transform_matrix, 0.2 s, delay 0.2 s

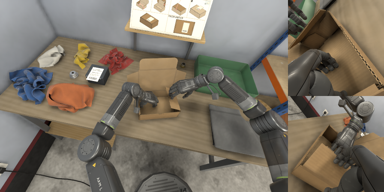R 582 -82 118, 11 10 -99, 4 99 10, 60, tips 15 9 125, 21 83 126, 4 85 125, -12 85 122, -27 87 109. L 600 82 19, 13 1 -99, 2 100 1, 57, tips 15 -11 125, 21 -82 126, 4 -83 125, -12 -83 121, -28 -85 109. Base. Camera 211 214 734, 54 -14 -83, -16 -99 6
right matrix: -0.993 0.038 0.113 0.582 0.049 0.994 0.097 -0.082 -0.109 0.101 -0.989 0.118; gripper: 0.060; thumb: 0.015 0.009 0.125; index: 0.021 0.083 0.126; middle: 0.004 0.085 0.125; ring: -0.012 0.085 0.122; little: -0.027 0.087 0.109
left matrix: -0.992 0.025 0.126 0.600 0.026 1.000 0.010 0.082 -0.125 0.014 -0.992 0.019; gripper: 0.057; thumb: 0.015 -0.011 0.125; index: 0.021 -0.082 0.126; middle: 0.004 -0.083 0.125; ring: -0.012 -0.083 0.121; little: -0.028 -0.085 0.109
base: 0.000 0.000 0.000

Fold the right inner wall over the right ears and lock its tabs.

right matrix: -0.977 0.035 0.211 0.589 0.030 0.999 -0.026 -0.062 -0.212 -0.019 -0.977 0.087; gripper: 0.061; index: 0.022 0.086 0.126
left matrix: -0.992 0.023 0.124 0.599 0.028 0.999 0.034 0.083 -0.123 0.037 -0.992 0.010; gripper: 0.060; index: 0.022 -0.089 0.125
